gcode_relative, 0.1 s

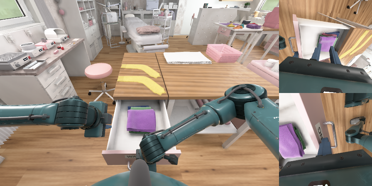R 302 -27 745, 21 5 -98, -98 0 -21, 0. L 388 128 894, 50 -15 -85, 86 0 50, 28. Base. Head 0 40. Camera 114 0 1280, 77 0 -64, 0 -100 0

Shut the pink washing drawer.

T1 G91 G1 X8.4 Y0.0 Z-0.3 A0.2 B-1.5 C0.1 S0.2
